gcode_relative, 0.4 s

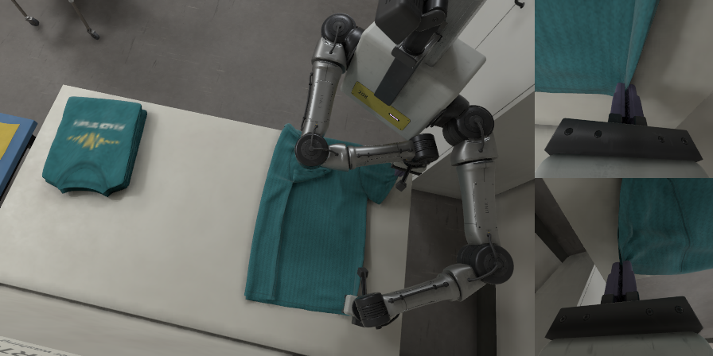R 145 186 85, 0 0 -100, 42 -91 -1, 3. L 597 345 40, 0 0 -100, -45 90 0, 3. Base. Camera 779 96 1138, -27 -20 -94, -67 74 3

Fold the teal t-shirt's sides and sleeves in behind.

T1 G91 G1 X21.3 Y-35.2 Z52.1 A0.2 B0.1 C1.3 S0.9
T2 G91 G1 X8.5 Y-13.6 Z17.3 A0.0 B0.1 C0.8 S2.1
